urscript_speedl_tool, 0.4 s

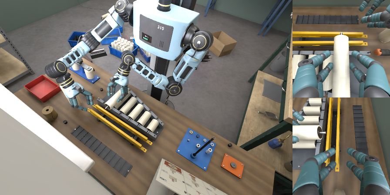R -266 665 427, 48 82 -32, -55 0 -84, 26, tips 19 -21 131, 19 21 131, -19 21 131, -19 -21 131. L -123 663 496, -29 85 -45, -83 1 56, 49, tips 19 32 131, 19 -33 131, -19 -28 136, -19 28 135. Base. Camera 1555, 6 80 60, 100 -7 0

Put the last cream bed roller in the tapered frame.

speedl(in_tool([-0.001, 0.000, 0.000, 0.00, 0.00, 0.00]), a=5) # right
rq_move(194) # right
set_thumb([0.000, 0.000, 0.000]) # right
set_index([0.000, 0.000, 0.000]) # right
set_middle([0.000, 0.000, 0.000]) # right
set_ring([0.000, 0.000, 0.000]) # right
speedl(in_tool([-0.098, 0.126, 0.019, 0.00, 0.00, 0.00]), a=5) # left
rq_move(143) # left
set_thumb([0.000, 0.000, 0.000]) # left
set_index([0.000, 0.000, 0.000]) # left
set_middle([0.000, 0.000, 0.000]) # left
set_ring([0.000, 0.000, 0.000]) # left
set_base([0.000, 0.000, 0.000])
